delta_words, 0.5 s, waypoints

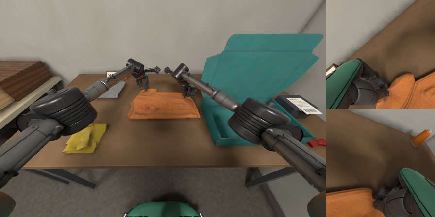R 144 435 542, 1 100 -3, 71 1 70, 0, tips 15 37 125, 21 50 126, 4 49 125, -12 47 122, -28 49 109. L -115 419 600, 0 100 0, 0 0 -100, 0, tips 18 -40 126, 23 -53 127, 9 -51 127, -13 -47 122, -28 -49 109. Base. Head 0 35. Camera 451, 0 71 70, 100 0 0

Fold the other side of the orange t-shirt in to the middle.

R left 4 down 3 near 4 tipaway 0t501514495i499493498m500498499r500500500l501501500 L right 0t500465482i496520491m496513493r500499500l500499500 B500500500
